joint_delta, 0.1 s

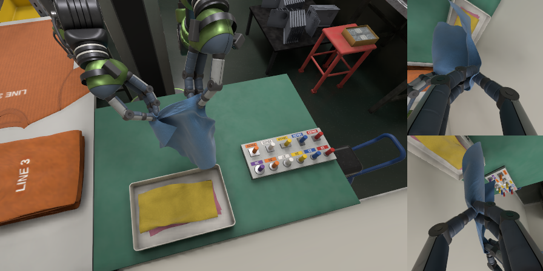R joints -27 14 126 -21 -81 -108, 579 40 314, 47 57 -67, -81 58 -7, 0, tips 0 -6 146, 12 6 148, -12 5 147. L joints -5 22 132 -6 -85 -148, 618 148 384, 52 -30 -80, 83 39 40, 0, tips 0 4 146, 12 -5 147, -12 -9 149. Torso joints 636. Base. Camera 861 95 707, -45 11 -89, 24 97 0

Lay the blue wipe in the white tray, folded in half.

R498473497501539557500t500516492i500486493m500486494 L460526493432474462500t500483491i500513494m500517492 B500500500
